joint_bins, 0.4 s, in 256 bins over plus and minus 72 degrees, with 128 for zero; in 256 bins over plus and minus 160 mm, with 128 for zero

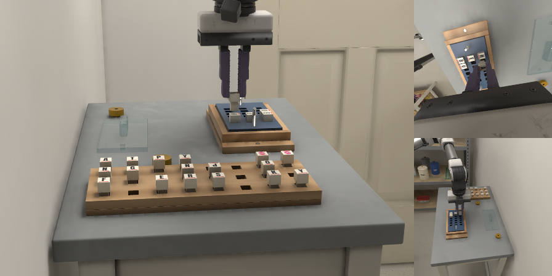R joints -14 108 96 117 77 76 11, 552 -306 939, 0 -1 -100, 93 -36 0, 15. Torso joints 651. Base. Camera 1052 552 1168, -44 -84 -30, -88 47 0

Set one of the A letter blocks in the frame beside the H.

128 127 130 128 130 127 128 0 128 128 128 128
